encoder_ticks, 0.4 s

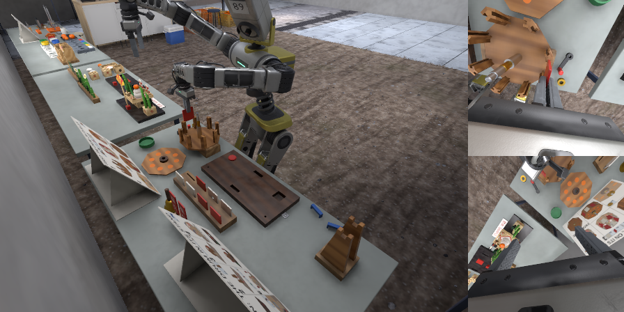R joints 127 26 -104 57 117 -110 52, 510 -210 472, 0 0 -100, 34 94 0, 110. L joints 98 -11 -103 81 101 -77 -75, 351 -136 175, -2 0 -100, 26 -97 0, 4. Torso joints 436. Base. Camera 623 1008 800, -33 -70 -63, -90 43 -1
3495,2342,861,2695,3379,793,2636,110,3161,1924,877,2974,3198,1174,1193,4,436,0,0,2048

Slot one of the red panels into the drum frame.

3495,2343,861,2695,3379,794,2636,110,3162,1921,872,2981,3190,1179,1203,0,436,0,0,2048
